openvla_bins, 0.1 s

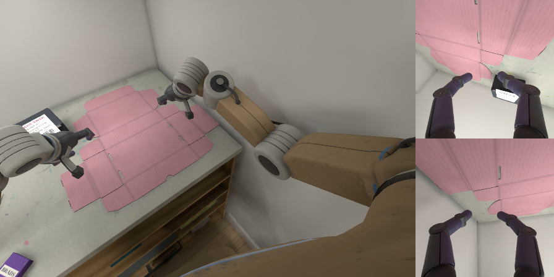R -117 -132 707, -33 6 94, -90 27 -34, 47, tips 0 -32 146, 0 31 147. L -361 20 577, -15 0 99, -71 69 -11, 47, tips 0 32 146, 0 -31 146. Base. Head -27 52. Camera 567, 0 -61 -79

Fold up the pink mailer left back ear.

128 129 129 128 128 128 97 128 128 128 128 128 128 128 129 129 128 128 128 96 128 128 128 128 128 128 128 128 128 128 128
